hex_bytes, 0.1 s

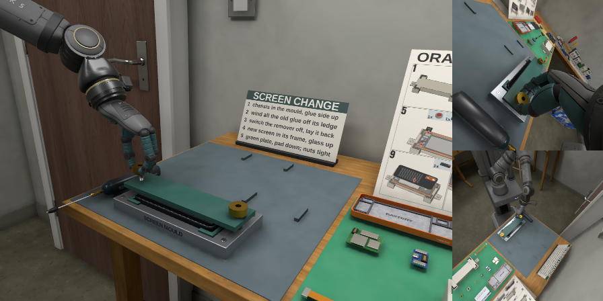R -146 220 517, 0 100 0, 83 0 -56, 20, tips 12 21 105, 20 54 106, 5 53 105. Base. Camera 286, 1 34 94, 100 -2 0

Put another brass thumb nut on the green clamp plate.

7FA80D80F800800800F0A800800800800800800800800800800800800
